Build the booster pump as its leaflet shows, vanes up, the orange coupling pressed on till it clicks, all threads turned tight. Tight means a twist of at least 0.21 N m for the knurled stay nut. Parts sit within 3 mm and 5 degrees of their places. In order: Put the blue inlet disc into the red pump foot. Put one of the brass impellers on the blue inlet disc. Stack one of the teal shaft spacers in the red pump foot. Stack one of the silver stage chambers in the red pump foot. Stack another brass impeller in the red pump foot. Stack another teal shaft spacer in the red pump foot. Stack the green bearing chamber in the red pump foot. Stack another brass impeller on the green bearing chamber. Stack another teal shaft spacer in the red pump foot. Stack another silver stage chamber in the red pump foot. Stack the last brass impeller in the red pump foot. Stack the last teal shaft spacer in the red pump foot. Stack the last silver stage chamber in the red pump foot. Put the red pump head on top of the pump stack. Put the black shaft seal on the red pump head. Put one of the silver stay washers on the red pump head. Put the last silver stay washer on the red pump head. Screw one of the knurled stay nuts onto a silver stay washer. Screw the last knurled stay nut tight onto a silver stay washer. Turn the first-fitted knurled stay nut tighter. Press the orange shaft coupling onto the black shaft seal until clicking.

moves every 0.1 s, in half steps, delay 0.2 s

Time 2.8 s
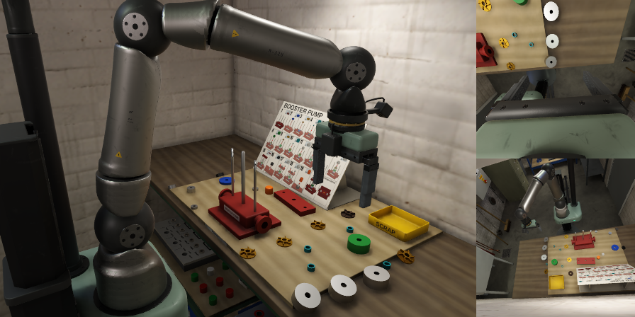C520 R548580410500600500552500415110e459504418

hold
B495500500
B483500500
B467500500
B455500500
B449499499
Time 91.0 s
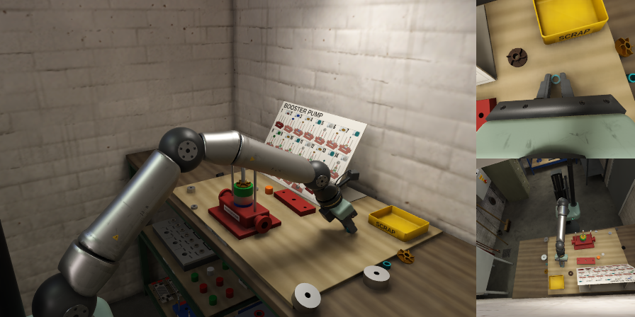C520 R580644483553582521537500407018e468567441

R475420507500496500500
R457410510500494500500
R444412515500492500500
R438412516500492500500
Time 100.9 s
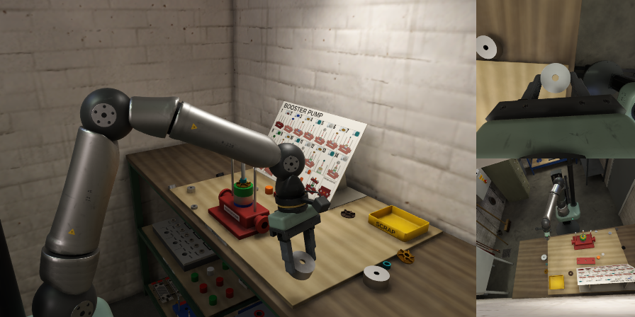C520 R531623422518596481428500431057e435541419

R473432581495460493500
R473434581494460491500
R472432579496460491500
R471432583496460491500
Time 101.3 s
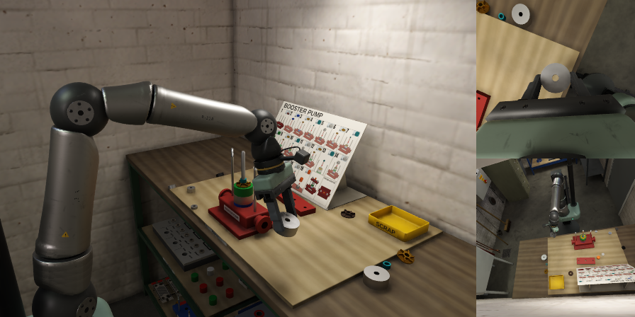C520 R525608440530594484453500412057e426538412

R472434585496458491500
R470438585498458490500
R468442588500456490500
R467448594500454488500
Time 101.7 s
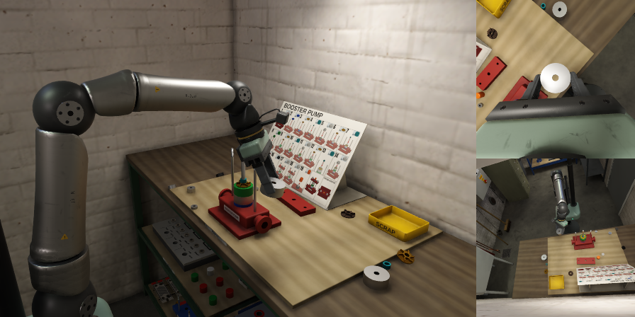C520 R518593459541591493483500401057e422537409

R468456598500454488500
R464462599502452487500
R462470601504452487500
R462478601506452489500
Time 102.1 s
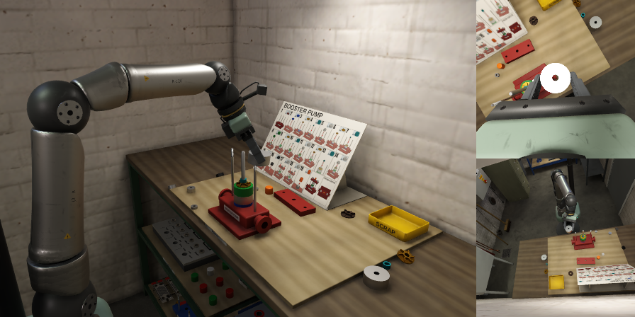C520 R511583481549587509520500402057e421537409

R466492590504456491500
R474506568504466491500
R484520542503480495500
R493526516
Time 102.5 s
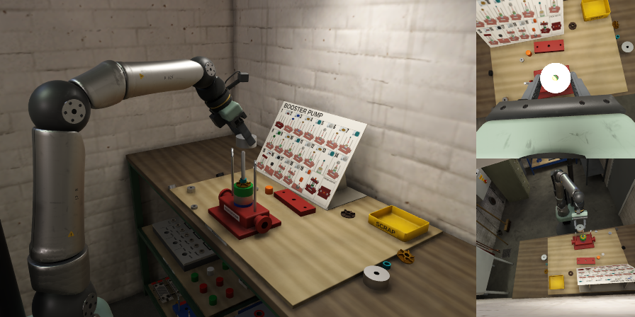C520 R504581500549582528550500413057e420537412

R499518504502498500500
R500508500
R500502498
hold
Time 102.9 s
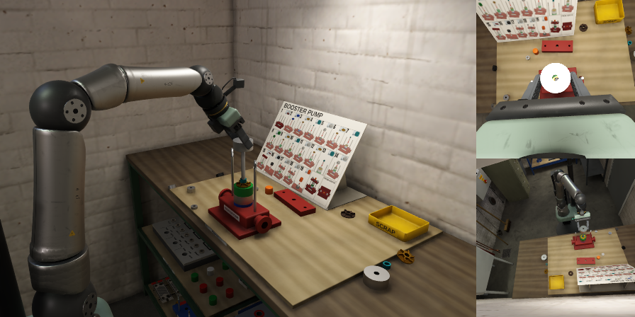C520 R503585503549582531553500415057e420537412

hold
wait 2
R500508498
R500516498
R500520500
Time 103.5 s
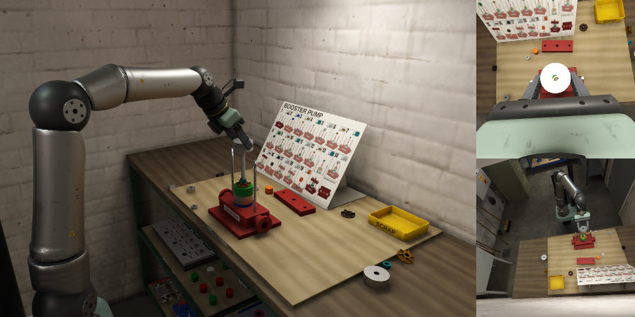C520 R503586502549582531553500415057e420537412

R500520500
R500520500
R500522500
R500524500
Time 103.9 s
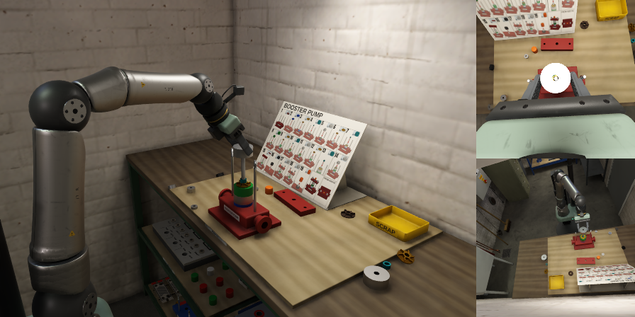C520 R503591502549582531553500415057e420537412

R500530498
R500546498
R500564500
R500570500e498504521
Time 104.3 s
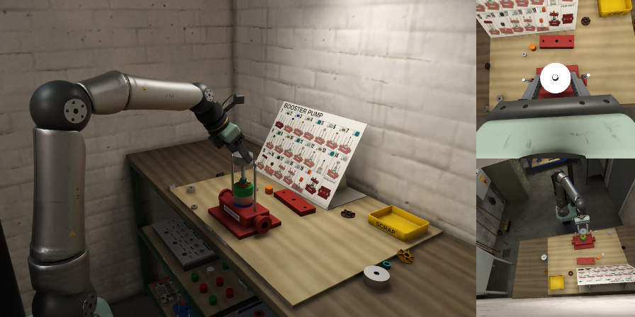C520 R503599502549582531553500415057e420538413

R500564500
R498546500
R502526498
R500510498
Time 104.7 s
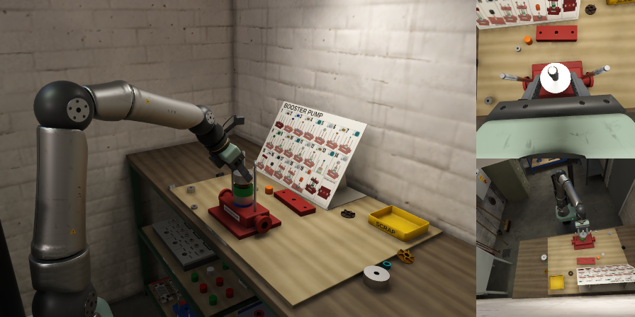C520 R503612502549582531553500415057e420538417

hold
hold
R500500500498500500513
hold
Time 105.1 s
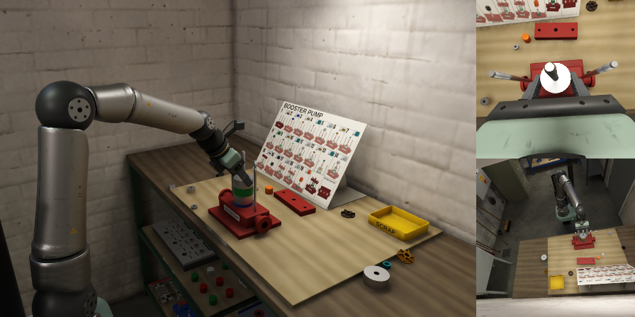C520 R503614502549582531553500415057e420538417

hold
hold
R496494499
R489482494
R481462487
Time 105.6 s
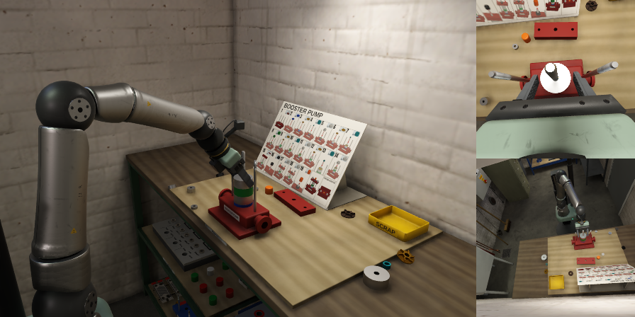C520 R503613502549582530553500415070e420538417

R474440483
R481420485500500500492
R496406491
R520408488500502502500
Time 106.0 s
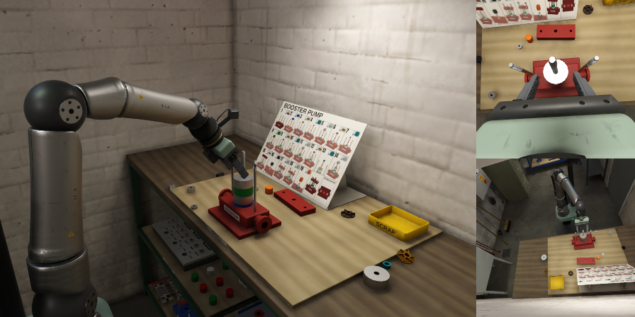C520 R498601499549582530553500415062e418537408

R545422481503502504500
R570452472503504504500
R587486465503504506500
R595516463503504506500
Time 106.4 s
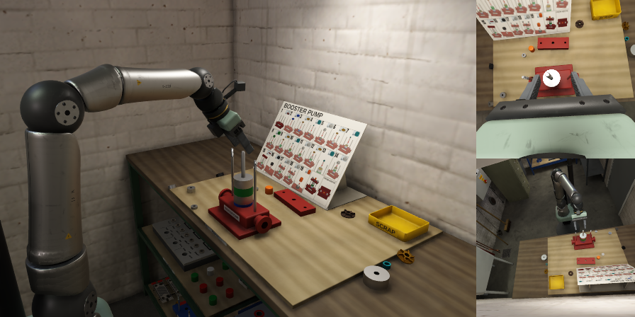C520 R507584495548583530551502414062e420537409

R595534463505504503500
R591544464505504503500
R590546462505504505500
R589546464503504506500
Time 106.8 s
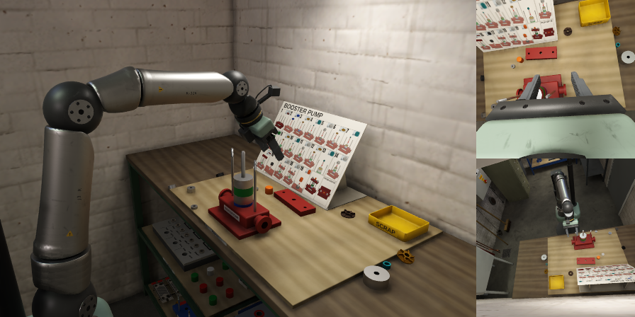C520 R528590486545583532549507413062e427539417

R587546465503504504500
R587546465505504503500
R588546463505504503500
R588548463505504503500e568534528
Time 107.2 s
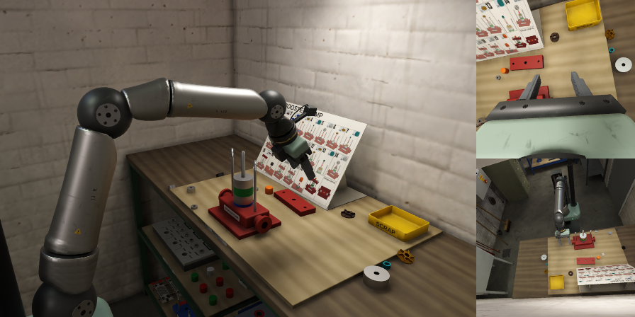C520 R548601478543584533546511412062e439544424

R589548464505504503500
R589546464505504503500
R588546463505504505500
R587546465505504505500
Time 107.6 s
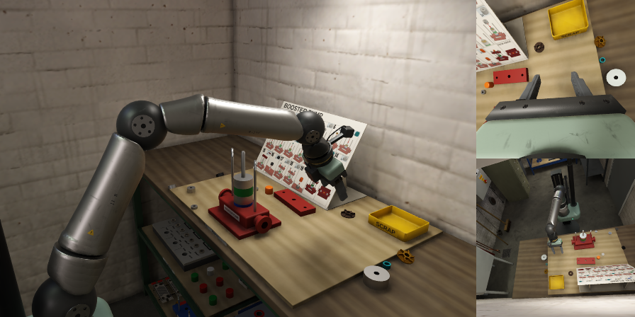C520 R568611470541584534543515411062e456553429

R589548464505504503500
R589546464505506503500
R589546464505506503500
R585546465505504503500
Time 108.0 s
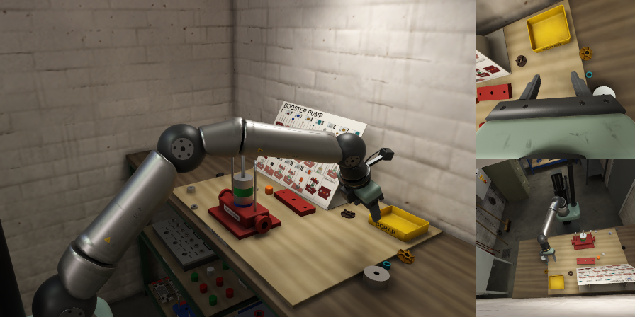C520 R588622462539585536539520410062e475566428

R583544466505504503500
R570536474504504501500
R548524483
R525510491502500500500
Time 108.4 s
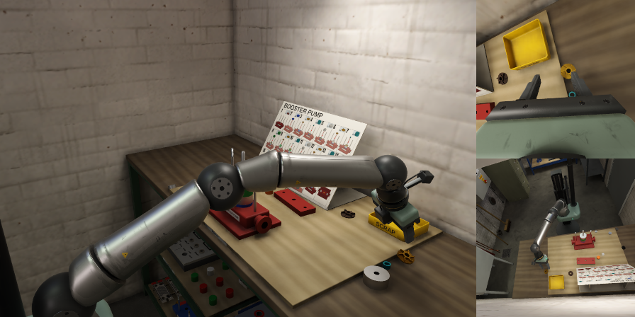C520 R605631454538585537535524410062e493587421

R511504496
hold
hold
hold
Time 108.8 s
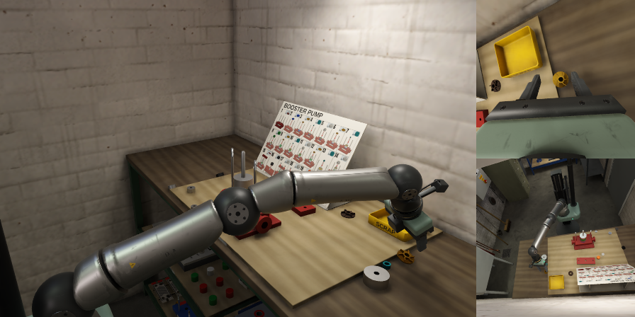C520 R609633453538585538535525410062e497593419

hold
R498512500502500500494
R498526502504500499500
R500542502506500499500
R500550500
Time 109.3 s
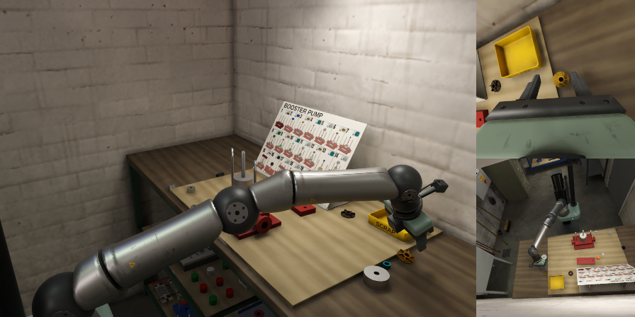C520 R608635453538584539535526410056e496592419

R500542500502500500500
R500526502
R500514500
hold
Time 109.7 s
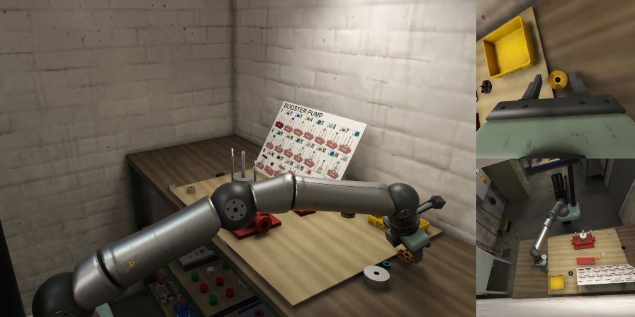C520 R608644453538583541536528411056e496591420

hold
R500500498500500500484
hold
R500500500
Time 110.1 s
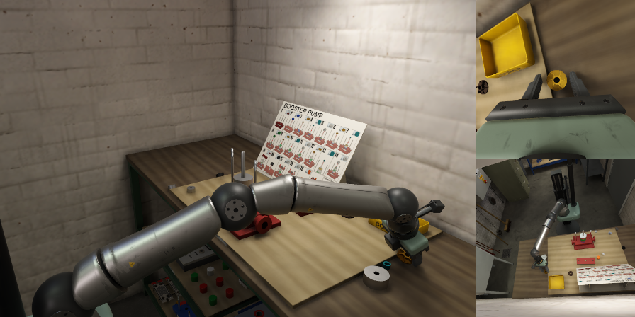C520 R609645453538583541536528411056e496591420

hold
hold
hold
R502490498500502500500
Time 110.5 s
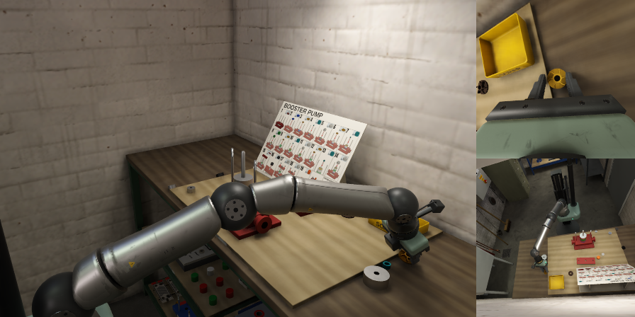C520 R609645453538583541536528411040e496591420

R503480495500506500500
R505468493498520498500
R507462495494540499500
R504466497490560500500
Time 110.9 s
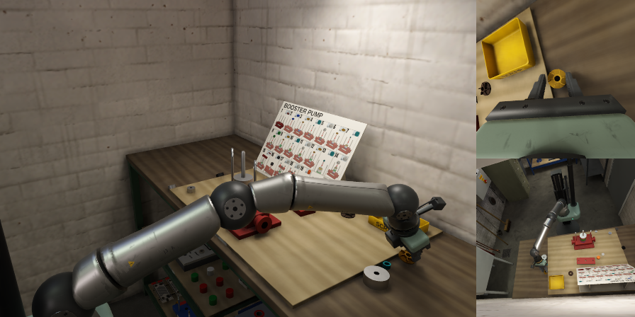C520 R609641452542583538529527408040e495589421

R502476500488574500522e469502579
R500480502488574500500e483530569
R498486502490568502500e504550542
R498492498492550502500e516550517
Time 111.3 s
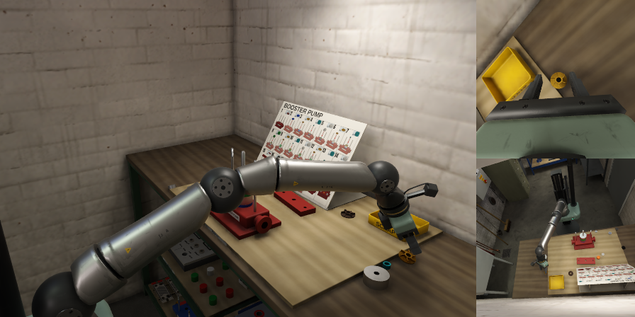C520 R610635452552585506480519404062e490590435

R496494501494530501500
R500498498498514500500
hold
R500502500
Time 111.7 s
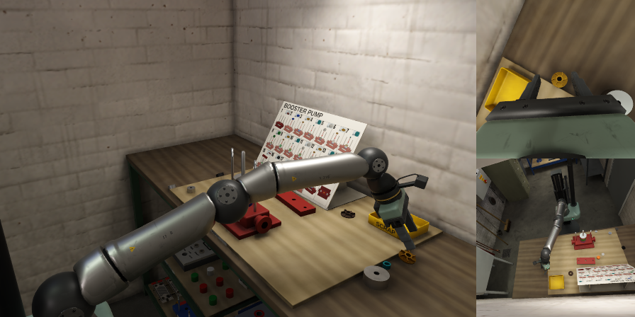C520 R609633452551585489455515412062e493598436

hold
hold
hold
R500512500500502500500
R500528500498502500500
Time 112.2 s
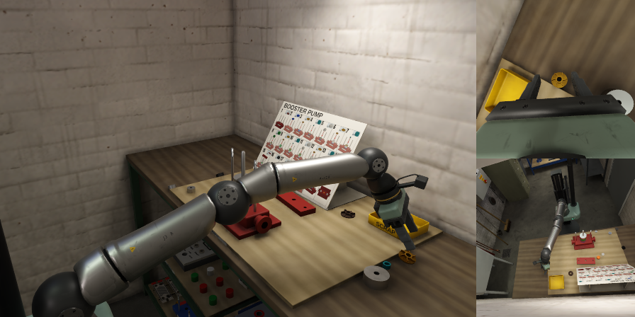C520 R609633452551585489455515412062e493598437

R500544502
R498550500500502500500
R498542500500502500500
R500526500
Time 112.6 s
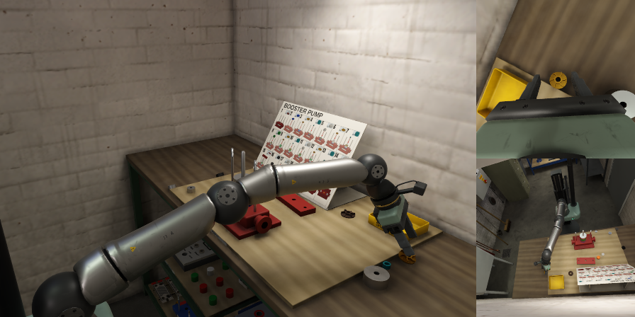C520 R609641452551585488454515412062e491599440

R500512502
hold
hold
R500500498500500500478
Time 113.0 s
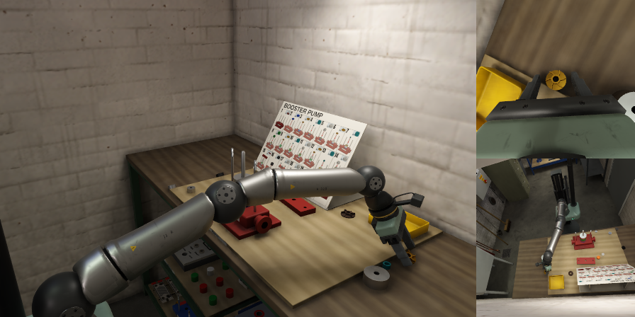C520 R609646452551585487454515413062e491600441

hold
R500500500
hold
hold
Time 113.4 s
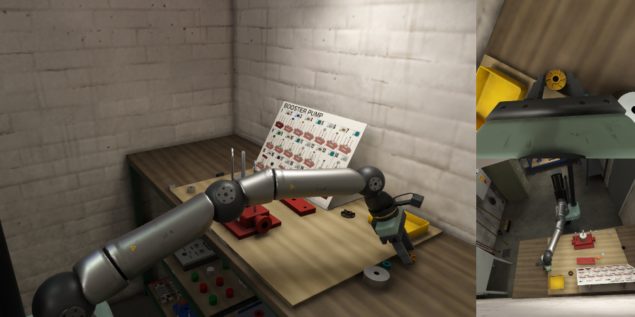C520 R609646452551585487454515413042e491599441

hold
R500486500
R498466502500498500500
R487440507498492498500
R472424514495484497500
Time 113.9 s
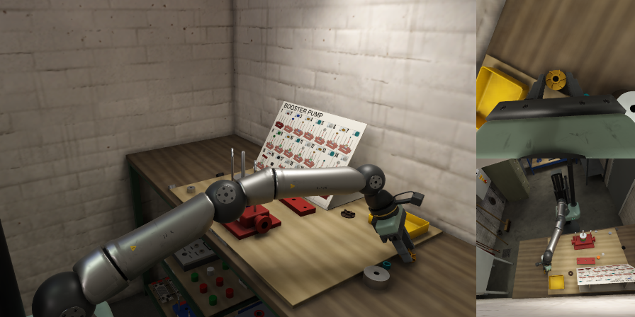C520 R609642452551585488454514412042e491599440

R457424522493476497500
R448434524493470495500
R443440529493468495500
R443440529493468493500
